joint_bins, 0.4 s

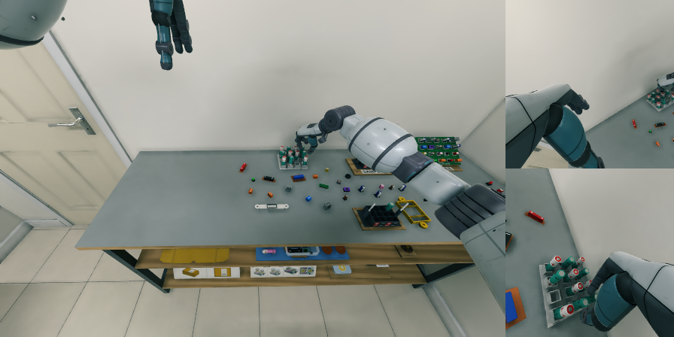R joints 78 41 -56 76 64 -55 -19, 896 -275 90, 14 -16 -98, 74 67 0, 16, tips 21 33 153, 23 83 155, 8 54 93. L joints 111 42 -50 113 69 -111 57, 655 159 553, 0 0 -100, -100 0 0, 119, tips 21 14 152, 30 -130 154, 6 -130 154. Torso joints 496. Base. Camera 187 -1 646, 72 -1 -70, -2 -100 0

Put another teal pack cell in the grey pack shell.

125 127 128 126 127 131 127 4 128 133 127 128 123 127 128 128 127 128 128 128 128 128 128 128 255 128 128 128 128 128 128 128 128 128 128 128 128 128
